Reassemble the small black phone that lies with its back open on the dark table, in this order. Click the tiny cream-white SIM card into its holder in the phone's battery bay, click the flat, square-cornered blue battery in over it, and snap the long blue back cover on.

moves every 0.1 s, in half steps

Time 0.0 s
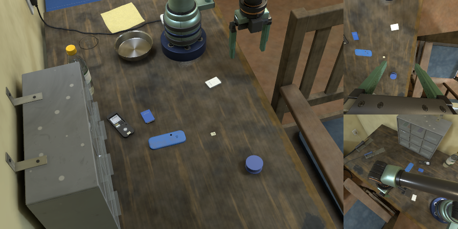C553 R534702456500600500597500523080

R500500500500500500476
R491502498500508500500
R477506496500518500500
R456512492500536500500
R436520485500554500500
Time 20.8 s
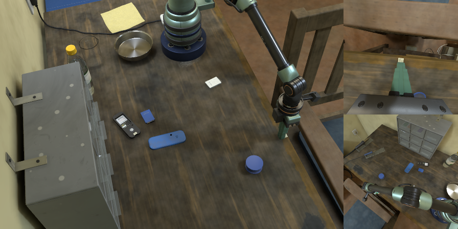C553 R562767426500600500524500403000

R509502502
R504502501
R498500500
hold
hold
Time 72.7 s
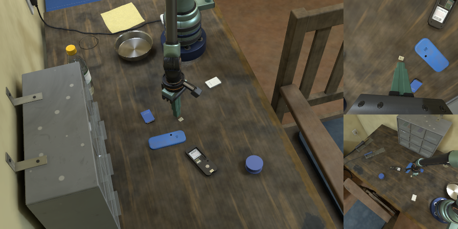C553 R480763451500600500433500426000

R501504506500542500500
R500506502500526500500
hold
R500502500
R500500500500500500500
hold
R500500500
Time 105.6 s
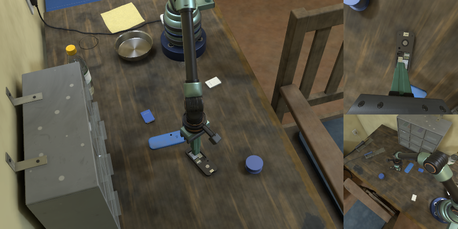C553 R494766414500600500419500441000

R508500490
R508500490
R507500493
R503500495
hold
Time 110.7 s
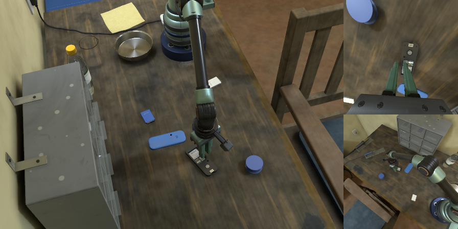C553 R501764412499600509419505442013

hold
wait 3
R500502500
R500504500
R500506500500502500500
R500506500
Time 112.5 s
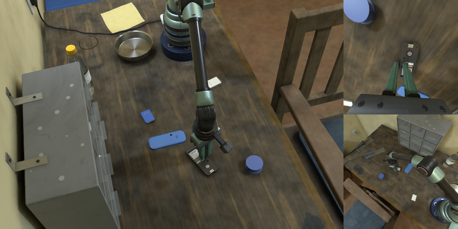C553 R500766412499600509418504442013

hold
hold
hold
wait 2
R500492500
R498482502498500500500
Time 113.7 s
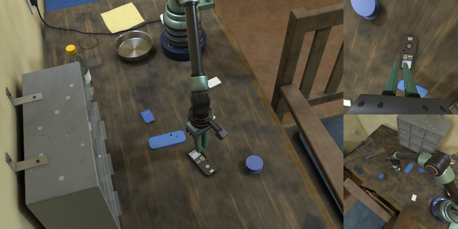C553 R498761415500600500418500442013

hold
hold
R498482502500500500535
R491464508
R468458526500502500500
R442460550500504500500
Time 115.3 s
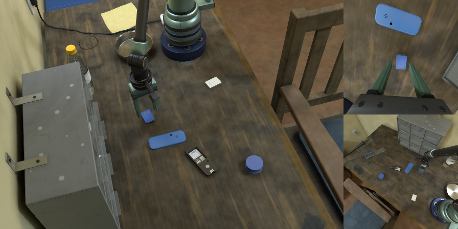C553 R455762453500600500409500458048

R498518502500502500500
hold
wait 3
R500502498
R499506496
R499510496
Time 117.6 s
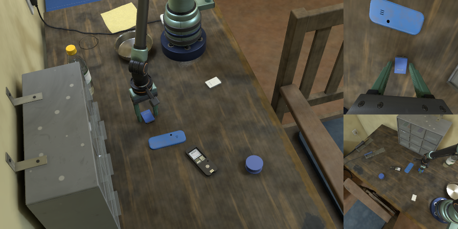C553 R455767453500600500409500459048

R500494500
hold
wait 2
R500500500500500500482
hold
hold
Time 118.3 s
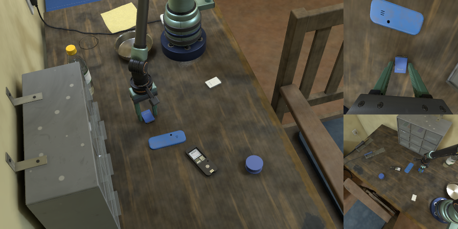C553 R455766453500600500409500459043

hold
R500500500500500500495
hold
R500492500
R502478500
R510460490500498500500
R524446475500494500500
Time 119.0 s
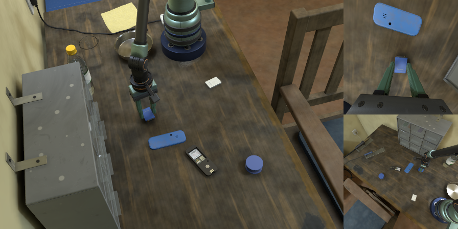C553 R456761452500600500409500459033

R543448455500490500500
R560460438502488500500
R572474428502486500500
R575486423500486500500
R577494421498488500500
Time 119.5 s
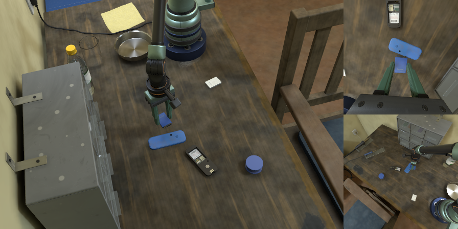C553 R471752435500600501414500449033

R577500421498490500500
R577508421498492500500
R575516423498492500500
R565528433
R546542451
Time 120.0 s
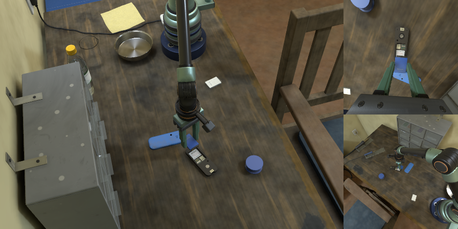C553 R491755415500600500418500443033

R527546471498498500500
R512536488
R503522495
R500510498500500500500
R498502500
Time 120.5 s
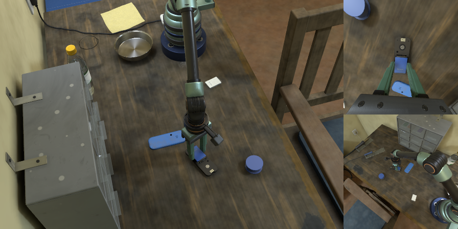C553 R495763411500600500419500442033

hold
hold
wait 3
R500502500
R500504500
R502506500
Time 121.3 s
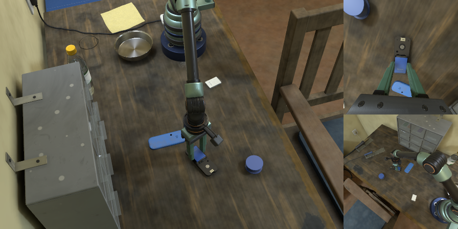C553 R494763411500600500419500442033

hold
R500504500
hold
R500502500
R500502500
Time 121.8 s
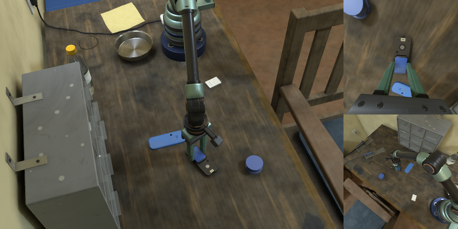C553 R495764411500600500419500442033

R500504500
hold
R500502500
R500502500
R500504500
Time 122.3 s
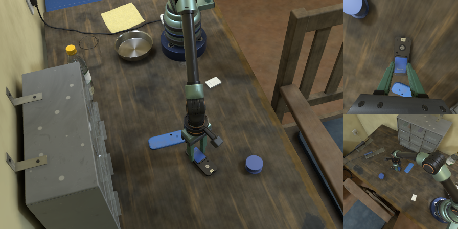C553 R495764411500600500419500442033

hold
R500504500
R500500500
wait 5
R500500500500500500510
R500500500500500500505
hold
hold
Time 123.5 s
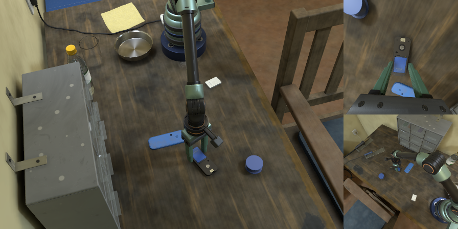C553 R495764411500600500419500442043

hold
hold
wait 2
R500498500
R500494500
R500492500
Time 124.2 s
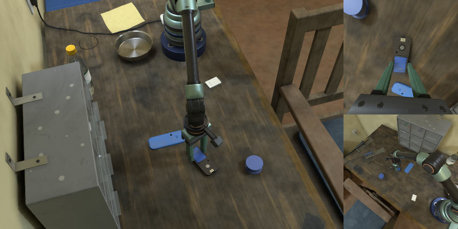C553 R495764411500600500419500442038

hold
hold
hold
R500500500500500500474
hold
hold
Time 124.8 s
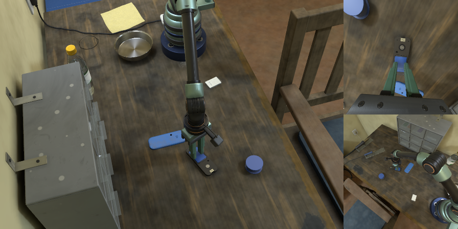C553 R495763411500600500419500442017

hold
hold
R500504498
R500506498
R500506500
R500504500
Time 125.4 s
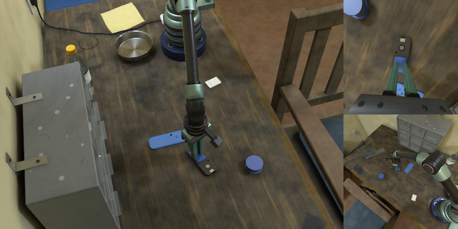C553 R495764411500600500419500442012

R500504500
R500506500
R500506500
R500508500
R500510500
R500500500
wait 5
R500490500
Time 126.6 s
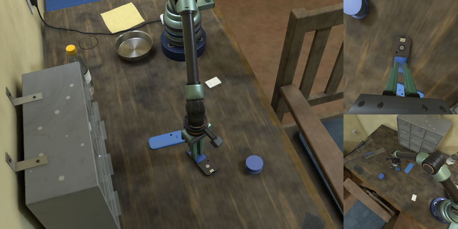C553 R494765411500600500419500442012

R500482500
R500484500
R500492500
hold
hold
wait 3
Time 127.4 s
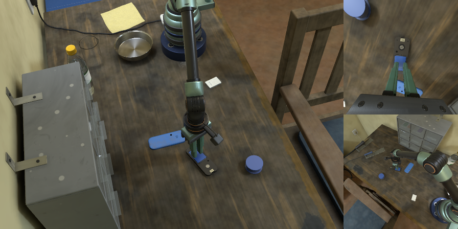C553 R494762411500600500419500442012

R500484502500500500540
R496468503500496500540
R484458511500478500540
R470454522500456500521
R457462530500438500500
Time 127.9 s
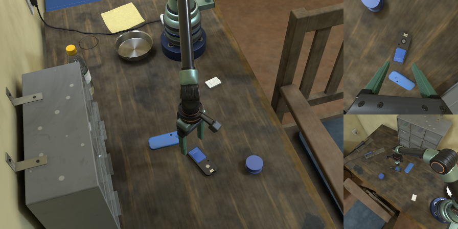C553 R491753413500600500429500429063

R450478536500428500500
R446492539502424500500
R447502541502422500500
R446514539500424500500
R448526538500426500500
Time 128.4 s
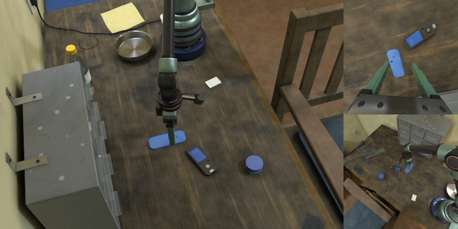C553 R476753425500600500497500400063

R459540530500442500500
R475550519500462500500
R488546510502480500500
R496530503
R498514500
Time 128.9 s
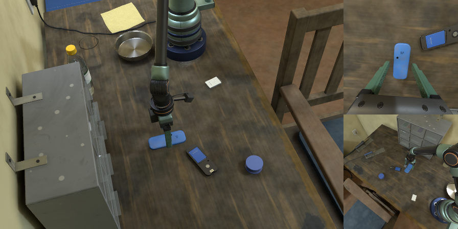C553 R471763428500600500522500402063

R500504500
hold
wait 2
R500502498
R502506498500498500500
R502510498
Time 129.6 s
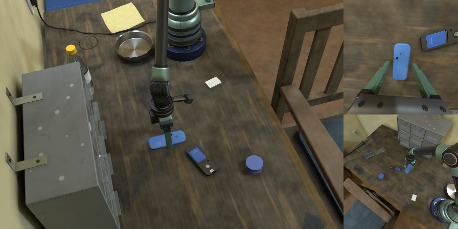C553 R471764428500600500523500403063

R502512500
R500510500
R500508500
R500506500
R500506500
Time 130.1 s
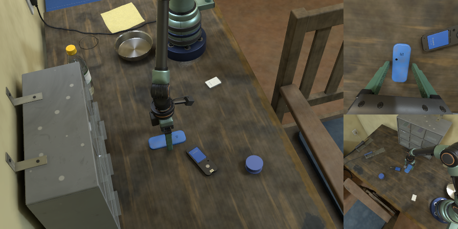C553 R471766428500600500523500403063

R500506500
R500504500
R500504500
R500500500
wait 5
R500500500500500500479
hold
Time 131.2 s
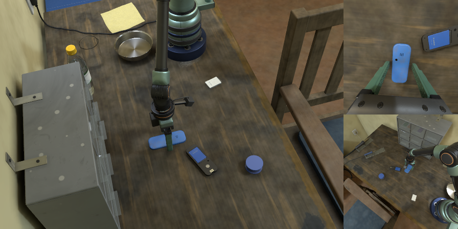C553 R471767428500600500523500403063

hold
hold
hold
R500490500
R500476500500500500490
R509456494500512500500
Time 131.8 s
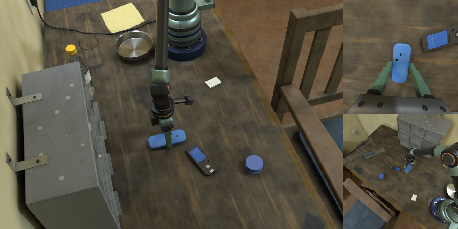C553 R471764428500600500523500403048

R523442483500530500500
R541444470500550500500
R553460459500568500500
R561478454500578500500
R561492454500580500500
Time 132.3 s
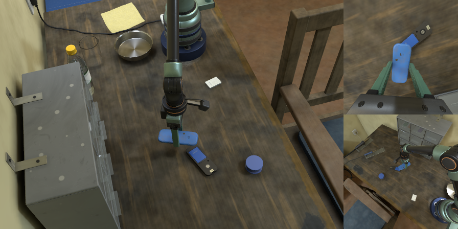C553 R482753420500600500474500403048

R561502454498582500500
R561512454498580500500
R551528460498570500500
R537546471500552500500
R523546481498530500500
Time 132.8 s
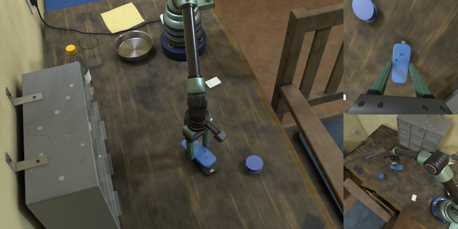C553 R496758409500600501421500439048

R509536492498514500500
R502520498
hold
R500502500
hold
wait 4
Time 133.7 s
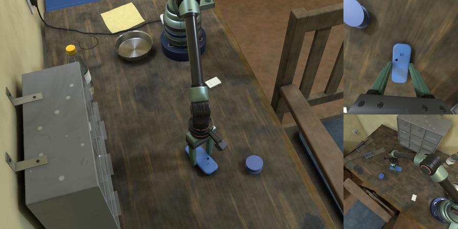C553 R498763408500600500417500444048

R500502500
R500504498
R500506498
hold
R500502500
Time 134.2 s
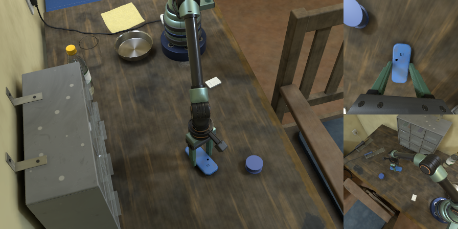C553 R497764407500600500417500444048

R502502500
R502504500
R500504500
R500504500
R500504500
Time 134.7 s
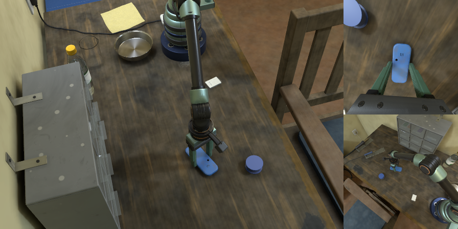C553 R498765407500600500417500444048

R500504500
R500504500
R500506500
R500508500
R500500500
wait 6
R500504500
R500506500
R500510502
R500512502
R500514502
R500518502
R500520502
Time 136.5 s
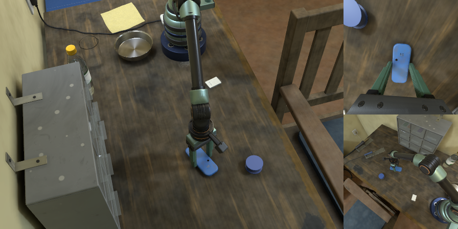C553 R498765407500600500417500444048

R500524502
R500524500
R500528500
R498528502
R498528502
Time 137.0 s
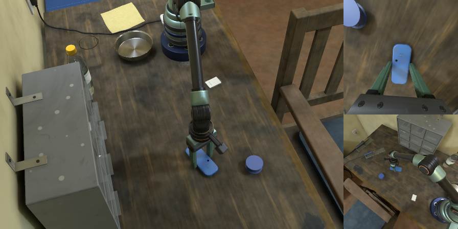C553 R498767407500600500417500444048

R498530502
R500500500500500500500
R498500502
hold
hold
